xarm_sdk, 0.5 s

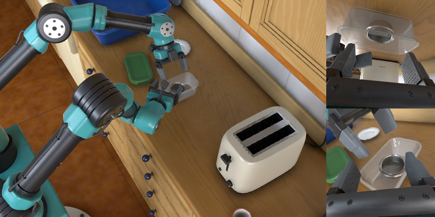R 686 -78 85, 82 56 -16, 56 -83 -1, 84. L 742 -36 104, -3 -53 -85, 100 -5 0, 86. Camera 134 -908 1237, 33 52 -79, 83 -56 -2
right.set_servo_cartesian([685.9, -77.8, 85.2, -175.3, -81.0, 29.6])
right.set_gripper_position(760)
left.set_servo_cartesian([742.3, -36.3, 104.2, -179.9, 31.8, 86.9])
left.set_gripper_position(773)

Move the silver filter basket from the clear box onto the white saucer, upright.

right.set_servo_cartesian([689.2, -77.4, 67.2, -175.2, -81.0, 29.4])
left.set_servo_cartesian([737.5, -65.8, 61.5, -179.9, 31.8, 86.9])
